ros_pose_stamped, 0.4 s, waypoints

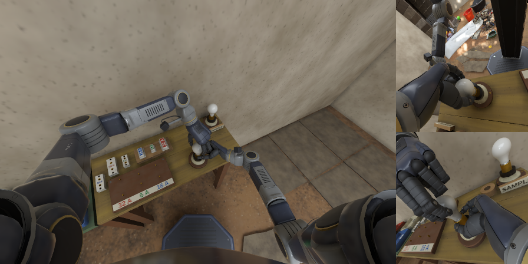R 436 -5 68, -24 92 -30, 97 25 0, 14, tips 17 27 124, 17 67 125, 6 45 63, -10 43 56, -22 41 50. L 433 -2 135, 0 0 -100, 66 75 0, 51, tips 23 -12 125, 23 -79 126, 4 -77 125, -10 -43 56, -22 -41 51. Base. Head 0 55. Camera 104 0 737, 57 0 -82, 0 -100 0
right_pose: {position: {x: 0.4358, y: -0.0046, z: 0.0685}, orientation: {x: -0.494, y: -0.639, z: -0.361, w: 0.467}}
right_gripper: {position: 0.0137}
right_thumb: {thumb_x: 0.0174, thumb_y: 0.0270, thumb_z: 0.1242}
right_index: {index_x: 0.0174, index_y: 0.0666, index_z: 0.1251}
right_middle: {middle_x: 0.0061, middle_y: 0.0448, middle_z: 0.0628}
right_ring: {ring_x: -0.0101, ring_y: 0.0427, ring_z: 0.0555}
right_little: {little_x: -0.0218, little_y: 0.0415, little_z: 0.0505}
left_pose: {position: {x: 0.4335, y: -0.0024, z: 0.1352}, orientation: {x: -0.352, y: -0.936, z: -0.002, w: 0.001}}
left_gripper: {position: 0.0509}
left_thumb: {thumb_x: 0.0227, thumb_y: -0.0118, thumb_z: 0.1246}
left_index: {index_x: 0.0226, index_y: -0.0786, index_z: 0.1256}
left_middle: {middle_x: 0.0043, middle_y: -0.0769, middle_z: 0.1255}
left_ring: {ring_x: -0.0098, ring_y: -0.0432, ring_z: 0.0562}
left_little: {little_x: -0.0215, little_y: -0.0414, little_z: 0.0512}
base: {forward: 0.0000, left: 0.0000, turn_left: 0.000}
head: {pan: 0.000, tilt: 0.969}

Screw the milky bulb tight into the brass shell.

right_pose: {position: {x: 0.4360, y: -0.0060, z: 0.0630}, orientation: {x: -0.497, y: -0.640, z: -0.357, w: 0.465}}
right_gripper: {position: 0.0002}
right_thumb: {thumb_x: 0.0167, thumb_y: 0.0649, thumb_z: 0.1072}
right_index: {index_x: 0.0220, index_y: 0.0290, index_z: 0.1062}
right_middle: {middle_x: 0.0061, middle_y: 0.0449, middle_z: 0.0627}
right_ring: {ring_x: -0.0103, ring_y: 0.0430, ring_z: 0.0552}
right_little: {little_x: -0.0214, little_y: 0.0414, little_z: 0.0505}
left_pose: {position: {x: 0.4342, y: -0.0027, z: 0.1743}, orientation: {x: -0.355, y: -0.935, z: -0.002, w: 0.002}}
left_gripper: {position: 0.0864}
left_thumb: {thumb_x: 0.0170, thumb_y: 0.0047, thumb_z: 0.1247}
left_index: {index_x: 0.0236, index_y: -0.0983, index_z: 0.1257}
left_middle: {middle_x: 0.0054, middle_y: -0.0971, middle_z: 0.1255}
left_ring: {ring_x: -0.0098, ring_y: -0.0414, ring_z: 0.0615}
left_little: {little_x: -0.0216, little_y: -0.0398, little_z: 0.0558}
base: {forward: -0.0002, left: 0.0001, turn_left: 0.000}
head: {pan: 0.002, tilt: 0.967}
